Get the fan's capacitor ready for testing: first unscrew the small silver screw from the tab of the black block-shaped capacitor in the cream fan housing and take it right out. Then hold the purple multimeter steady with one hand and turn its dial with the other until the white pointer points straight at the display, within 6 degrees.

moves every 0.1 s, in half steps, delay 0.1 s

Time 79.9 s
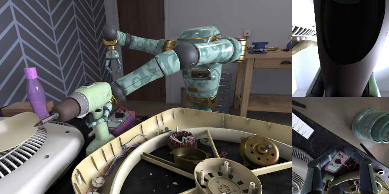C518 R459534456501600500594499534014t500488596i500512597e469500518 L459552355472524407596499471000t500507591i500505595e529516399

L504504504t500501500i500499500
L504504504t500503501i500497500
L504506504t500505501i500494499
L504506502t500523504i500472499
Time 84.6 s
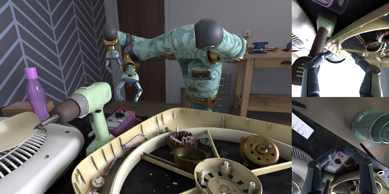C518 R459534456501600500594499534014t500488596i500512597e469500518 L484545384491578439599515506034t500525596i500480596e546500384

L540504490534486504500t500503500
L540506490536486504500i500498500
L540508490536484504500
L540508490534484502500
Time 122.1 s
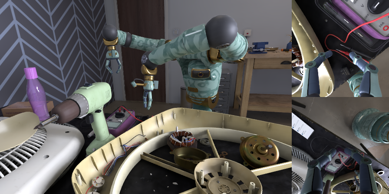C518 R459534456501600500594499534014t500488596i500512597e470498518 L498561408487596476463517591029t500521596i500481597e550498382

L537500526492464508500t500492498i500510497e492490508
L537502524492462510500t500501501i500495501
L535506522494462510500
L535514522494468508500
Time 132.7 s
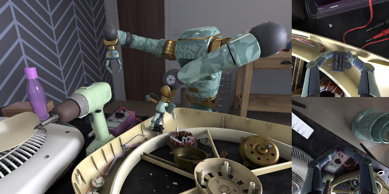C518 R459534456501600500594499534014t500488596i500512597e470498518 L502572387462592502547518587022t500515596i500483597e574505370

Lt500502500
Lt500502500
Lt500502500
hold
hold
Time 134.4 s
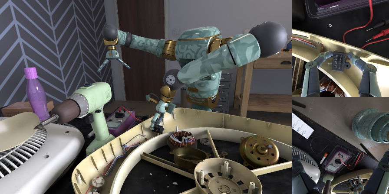C518 R459534456501600500594499534083t500430582i500572581e470498518 L502572387462592502547518587025t500518596i500482597e574505370

R510506498494506500500t500510508i500489509
R522520491482514499500t500511509 L500496502t500501501
R529530485472520499500t500511509i500489509 L500492502
R531534485470522499500t500506504i500490506 L500488502
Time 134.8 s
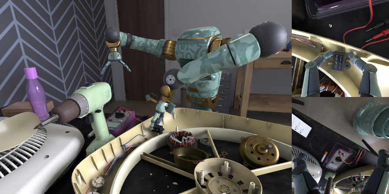C518 R463538453500599488597503525083t500439590i500563589e470501521 L502571387462592502547517587026t500519597i500482597e574505370

R531534485470522499500t500507504i500499500 L502486502
R531534485470522499500t500503502i500495503 L502484502t500499499
R531536483470522499500t500501501 L502478502
R531536483470522499500i500497502 L502474500
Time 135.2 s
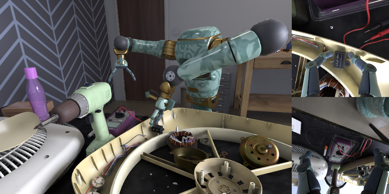C518 R470547448496593463600506505083t500444593i500557592e471506527 L502567387462592502547518587026t500518596i500482597e575504370

R531536483470522499500 L502470500
R529536481470524499500 L502466502
R523536479472524499500 L500466502e500482504
R517536475472522499500 L496470502e498482504
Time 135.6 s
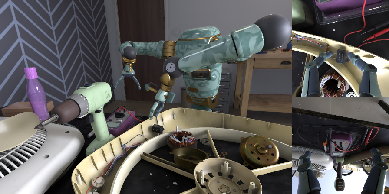C518 R475555444490584447599505488083t500443593i500556593e471512529 L502561387461592502547518587026t500518596i500482597e576500371

R509536472470522501500 L492474506e492488504
R499536470470522501500 L488478509e486492505
R497526476476516499500 L490486508e484494505
R500512490
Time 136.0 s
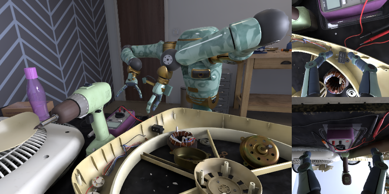C518 R475562438481572433596500473083t500443593i500556593e470518527 L499557388462592502547517587026t500518596i500482597e574498372

R500502498
R500498500500502502500
hold
R502498502500500500500
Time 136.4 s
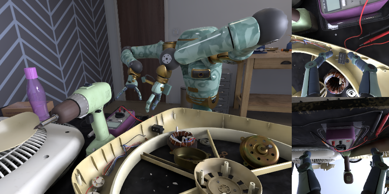C518 R475562437480571432596500472083t500443593i500556593e470518527 L499556389462592502547518587026t500518596i500482597e574498372

L490492510500498494500t500498500i500504499
L469484527499492484500t500493498i500511497
L450482544499488476500t500498500i500504500
L440490557499486470500t500494498i500509497
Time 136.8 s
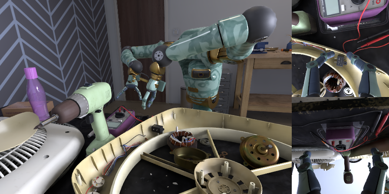C518 R475562438480571432596500472083t500443593i500556593e470518527 L493554394472596500544513589015t500514595i500489595e563495376

L437498561499484468500t500503501i500495501
L437502561499484468500i500495501
R502498500 L438502557499484470500
L444502555499486472500
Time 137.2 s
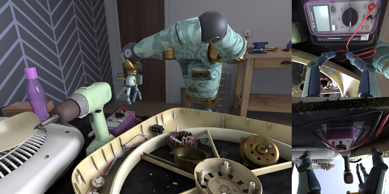C518 R475562438480571432596500472083t500443593i500556593e470518527 L479555407496600497535504594020t500516596i500485596e540496390

L452502546499488476500
L464500536499490482500
L477500523500494490500
L492500508500498496500
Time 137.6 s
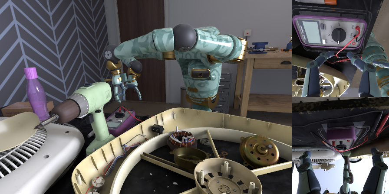C518 R475562438480571432596500472083t500443593i500556593e470518527 L470555415511599497528500596022t500517596i500484596e527502405

L502498500
hold
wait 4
L504498498
hold
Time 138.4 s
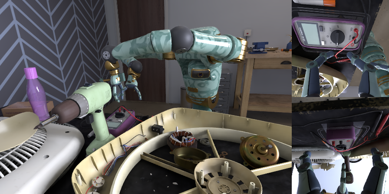C518 R475562438480571432596500472083t500443593i500556593e470518527 L470555415511599497528500596022t500517596i500484596e527503405

hold
hold
R497520480
R492540462
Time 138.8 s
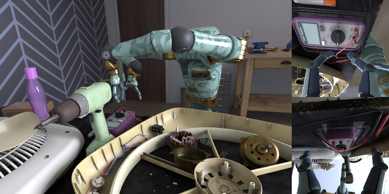C518 R474564436480571432596500472083t500443593i500556593e469519525 L470555415511599497528500596022t500517596i500484596e527503405

R492544458
R492538462500502500500
R495530470e492514458
R497520478e495508470
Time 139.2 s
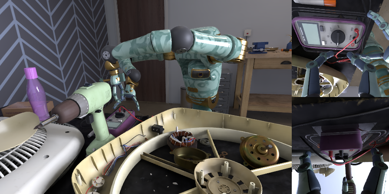C518 R472573428480571432596500471083t500443593i500556593e467523515 L470555415511599497528500596022t500517596i500484596e527502405

R497510488e497504482
hold
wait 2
Rt500507504i500495503
hold
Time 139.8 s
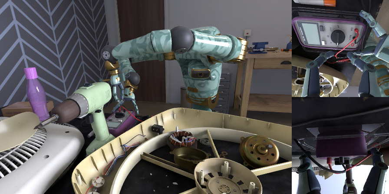C518 R472574426480571432596500471083t500443593i500556593e467524514 L470555415511599497528500596022t500517596i500484596e527502405

hold
R504498500t500505501i500495502
Ri500499500
Rt500504501
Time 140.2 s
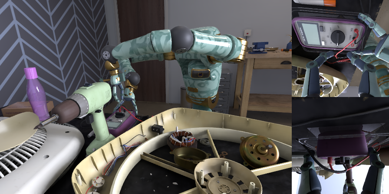C518 R472574426480571432596500471083t500450596i500552595e467524514 L470555415511599497528500596022t500517596i500484596e527502405

Ri500501500
Rt500506501i500502500
Ri500502500
hold
Rt500505500i500499500
hold
Rt500504500
hold
Rt500502502i500493503
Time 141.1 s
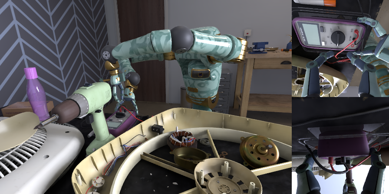C518 R472574426480571432596500471083t500457596i500554594e467524514 L470555415511599497528500596022t500517596i500484596e527502405

Rt500511503i500480507
Rt500521502i500466506
Rt500525500i500462504
Ri500463503
Rt500526499i500461503
Ri500461503
Rt500527498
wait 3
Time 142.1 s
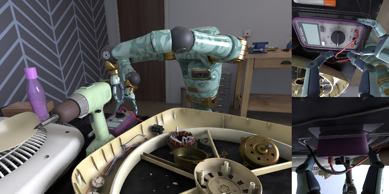C518 R472574426480571432596500472080t500459596i500549596e467524513 L470555415511599497528500596022t500517596i500484596e527503405

hold
L500524496
L496548492500502500500
L498552494
L500544496500502500500
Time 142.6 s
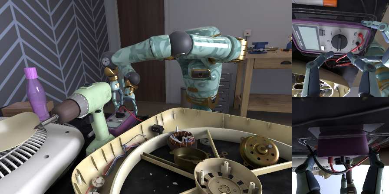C518 R472574426480571432596500472080t500459596i500550596e467524514 L469563414512599497529500596022t500517596i500484596e526508406

L502532498
L504524500500502500500
L504512500
hold
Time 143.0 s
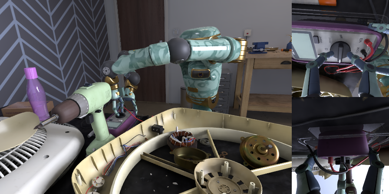C518 R472574426480571432596500472080t500459596i500550596e467524514 L468569413512599496530500595022t500517596i500484596e525511407

hold
Lt500496500i500504500
hold
Lt500496500
Lt500496500i500504500
Lt500496500i500504500
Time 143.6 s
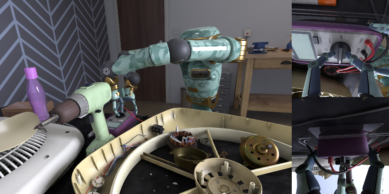C518 R472574426480571432596500472080t500459596i500550596e467524514 L468569414512599496530500595015t500513596i500487596e525511407

Lt500496500i500504500
Lt500496500i500504500
Lt500496500i500504500
L502498500500502502500t500501500i500502500
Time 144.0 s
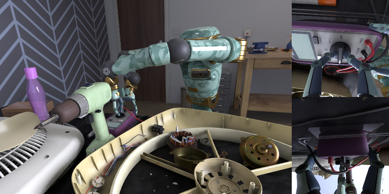C518 R472574426480571432596500472080t500459596i500550596e467524514 L468569414512599496530500595007t500509597i500491597e525511407

L502498500500510502500t500486492i500520488
L504500500500520500500t500474480i500534468
L504500502500528500500t500468468i500537451
L504498502500534500500t500469470i500536454
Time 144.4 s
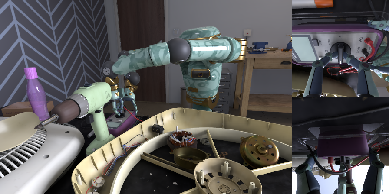C518 R472574426480571432596500471080t500459596i500549596e467524514 L468569414511599495543500590002t500507595i500494595e525511406

L504496500500538500500
L504496500500538500500t500470472e498494504
L504496500500536500500
L504496500500536502500
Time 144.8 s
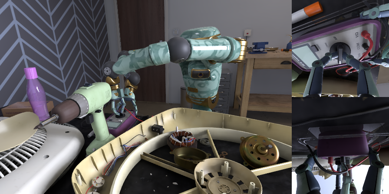C518 R472574426480571432596500471080t500459596i500549596e467524514 L468569414509599492567500575002t500506595i500493595e525510406

L504496500500538502500
L504496500500538500500
L504496500500536500500
L504496500500536500500
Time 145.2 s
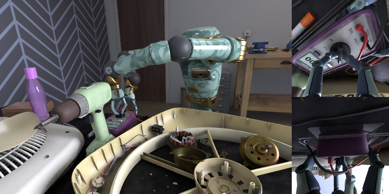C518 R472574426480571432596500471080t500459596i500549596e467524514 L468569414506599490585500553002t500506595i500493595e526510405

L504496500500538500500
L504496500500538500500
L504496500500538500500
L504496500500536500500
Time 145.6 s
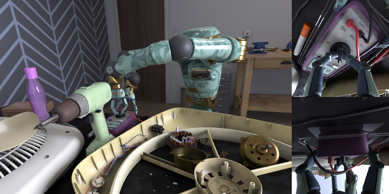C518 R472574426480571432596500471080t500458596i500549596e467524514 L468569414503599488597500526002t500506595i500493595e527509404

L504496500500536500500
L504496500500538500500
L504496500500538500500
L502496500500536500500
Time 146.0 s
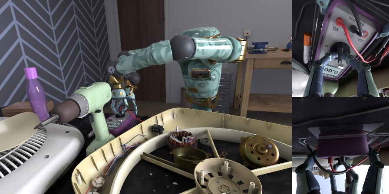C518 R472574426480571432596500471080t500458596i500549596e467524514 L469569414500599488600500497002t500506595i500493595e528509402

L502496500502536500500
L504496500502536500500
L504496502500530502500e502514492
L504496500500518502500e505526488
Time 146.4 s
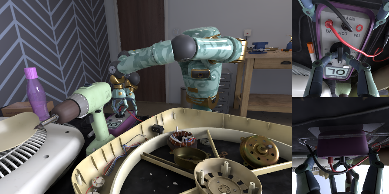C518 R472574426480571433596500471080t500458596i500549596e467524514 L469569414497599489596500472002t500506595i500493595e529510400

L504496498500508500500
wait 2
Lt500475481i500533468
Lt500490495i500515492
Lt500501500i500499500
Lt500503500i500497500
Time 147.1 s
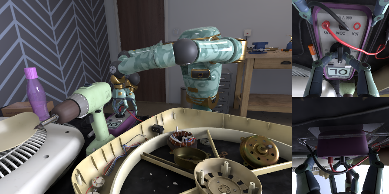C518 R472574426480571432596500471080t500458596i500549596e467524513 L469569414497599489595500468004t500507595i500493596e529512399

Lt500505500i500496500
Lt500510500i500490500
Lt500509501i500490501
Li500493501
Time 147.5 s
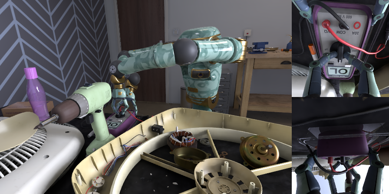C518 R472574426480571433596500471080t500458596i500549596e467524514 L469569414497599489595500468018t500515595i500486596e529512399

hold
Li500499500
Lt500501500i500499500
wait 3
Ri500460502 L502490500e500510500
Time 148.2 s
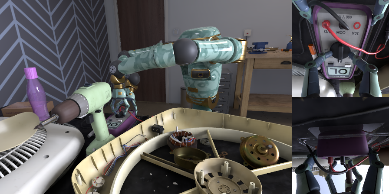C518 R472574426480571432596500471080t500458596i500549596e467524514 L469569414497599489595500468028t500520596i500481597e529512399

Rt500516502i500472505 L502482500e502510498
Rt500496501i500495502 L504476500e502504498
Rt500484495i500509495 L504468500e502500498
Rt500483493i500512493 L508464500500496500500e504492496
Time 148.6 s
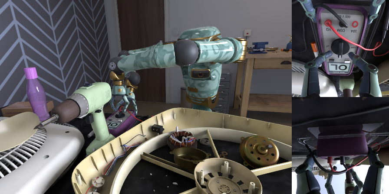C518 R472574426480571432596500471083t500452596i500550596e467524514 L469564414497599489595500468028t500520596i500481597e530513398

R502498502t500484491i500513492 L510462498500492500500e504484496
R504488508t500493496i500507496 L512458497500490500500e508484494
R507480514t500498499i500502499 L514458497500490500500e504482496
R511470522 L512458495500490500500
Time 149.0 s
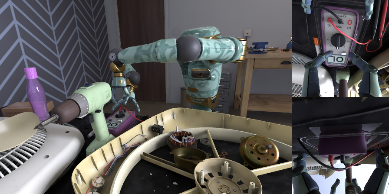C518 R472572428480571432596500471083t500438588i500561589e467523515 L470556413498599489597500475028t500520596i500481597e531509396

R511462530t500501501 L512460495500490500500
R514454535t500501501 L512466497500492500500
R514452539 L510474498500494502500
R514458533 L506484498
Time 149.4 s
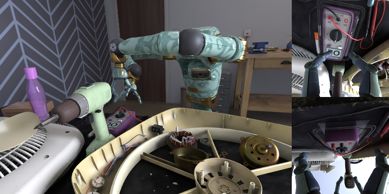C518 R474563436480571432596500471083t500439589i500561590e469518524 L472548412498599489598500481028t500520596i500481597e533505395

R511466526 L504494500
R509474520
R507478516
hold
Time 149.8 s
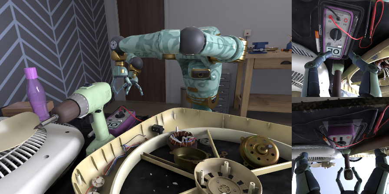C518 R476557440480571432596500471083t500439590i500561590e472516530 L472548412498599489598500481028t500520596i500481597e533504395

R504496502
hold
hold
R502498500
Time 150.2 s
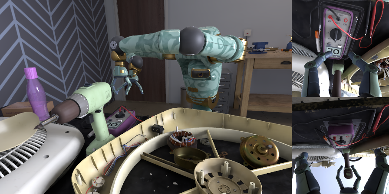C518 R476557441480571432596500471083t500439590i500561590e472516530 L472548412498599489598500481028t500520596i500481597e533504395

hold
hold
hold
hold
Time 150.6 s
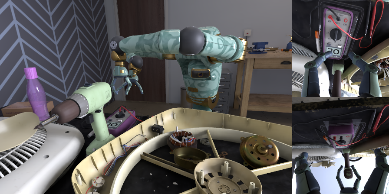C518 R476557441480571432596500471083t500439590i500561590e472516530 L472548412498599489598500481028t500520596i500481597e533504395

done
